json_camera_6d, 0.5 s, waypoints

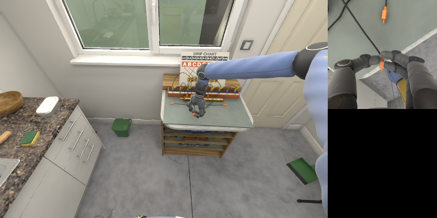R 230 35 1047, 0 68 73, 71 52 -48, 1, tips 0 -15 159, 15 4 160, -15 14 161. Base. Camera 1712, 0 -68 -73
{"arm": {"position": [0.230, 0.035, 1.047], "rotation": [0.707, -0.515, 0.485, 0.708, 0.516, -0.483], "gripper": 0.001, "thumb": [0.000, -0.015, 0.159], "index": [0.015, 0.004, 0.160], "middle": [-0.015, 0.014, 0.161]}, "base": [0.000, 0.000, 0.000]}

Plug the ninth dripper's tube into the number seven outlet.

{"arm": {"position": [0.176, 0.033, 1.106], "rotation": [0.694, -0.522, 0.496, 0.720, 0.505, -0.475], "gripper": 0.000, "thumb": [0.000, -0.005, 0.153], "index": [0.015, -0.003, 0.156], "middle": [-0.015, 0.004, 0.156]}, "base": [0.000, 0.000, -0.001]}
